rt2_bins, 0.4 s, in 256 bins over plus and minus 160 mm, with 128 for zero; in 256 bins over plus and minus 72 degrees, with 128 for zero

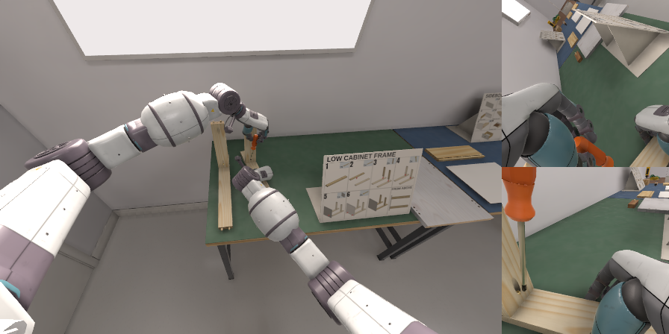R 752 -13 820, 50 21 -84, 38 -93 -1, 34, tips 22 21 153, 22 94 154, 9 55 79. L 776 11 1052, 34 7 -94, -20 98 1, 10, tips 21 -44 152, 36 -75 155, 8 -74 153. Base. Head 2 46. Camera 124 3 1538, 70 3 -72, 4 -100 0

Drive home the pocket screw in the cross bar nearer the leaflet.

0 128 128 128 128 128 128 214 128 128 128 128 128 128 128 128 128 137 129 119 127 128 133 255 128 131 130 128 126 129 129 126 130 128 128 128 128 128
